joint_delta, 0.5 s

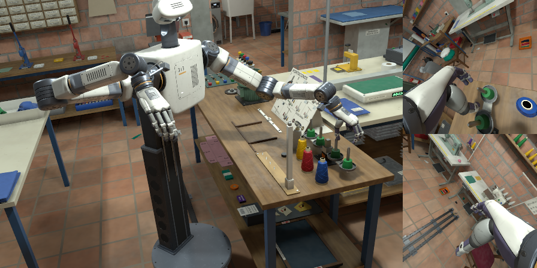R joints 65 110 -38 135 -91 79 -132, 360 -421 475, 0 0 -100, 96 -29 0, 96, tips 15 -12 123, 21 106 124, 4 106 125, -13 107 122, -28 104 102. L joints 47 29 -32 69 31 -65 18, 720 299 186, 1 1 -100, -100 -3 -1, 54, tips 15 -12 125, 24 -81 125, 7 -81 125, -10 -40 63, -21 -39 58. Torso joints 829. Base. Camera 1143 -1187 976, -57 69 -44, 80 59 -10

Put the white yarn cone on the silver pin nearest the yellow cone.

R500500500499500500499500t500500500 L343704557700771529263501t500500500i500499500m500499500r500499502l500500502 B500500500
